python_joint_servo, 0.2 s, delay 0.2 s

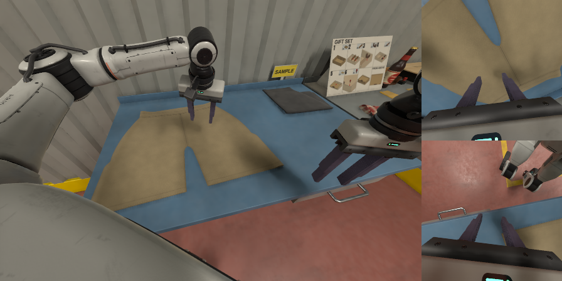R joints 90 41 -76 104 -85 102 -135, 442 -175 920, -2 3 -100, -30 95 4, 55. L joints 96 43 -87 98 79 -97 69, 535 246 921, 23 17 -96, -29 95 10, 60. Torso joints 280. Base. Head 24 46. Camera 144 33 1251, 64 28 -72, 41 -91 0
right.servo_j([1.563, 0.724, -1.326, 1.807, -1.485, 1.789, -2.348])
right.gripper.move(0.055)
left.servo_j([1.682, 0.745, -1.520, 1.705, 1.379, -1.687, 1.213])
left.gripper.move(0.060)
torso.move(0.280)
base.move(0.000, 0.000, 0.000)
head.move(0.420, 0.798)

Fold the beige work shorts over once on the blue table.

right.servo_j([1.559, 0.534, -1.343, 1.611, -1.521, 1.759, -2.497])
left.servo_j([1.673, 0.579, -1.586, 1.432, 1.218, -1.604, 1.255])
torso.move(0.282)
